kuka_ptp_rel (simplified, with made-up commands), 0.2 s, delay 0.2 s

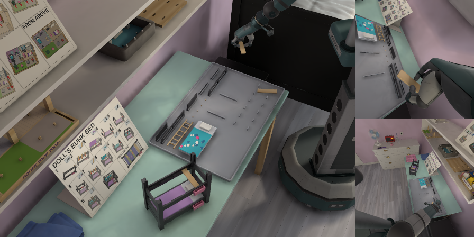R joints -84 41 100 2 -8, 112 615 252, 8 0 -100, -1 100 0, 8, tips 18 30 107, 18 62 108, 6 44 63. Torso joints 757. Base. Camera -1451 964 1508, 66 -1 -75, -3 -100 -1

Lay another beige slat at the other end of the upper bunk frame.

GRIP(0.0)
SET_base({forward -33.9, left 0.5, turn_left -1.61})
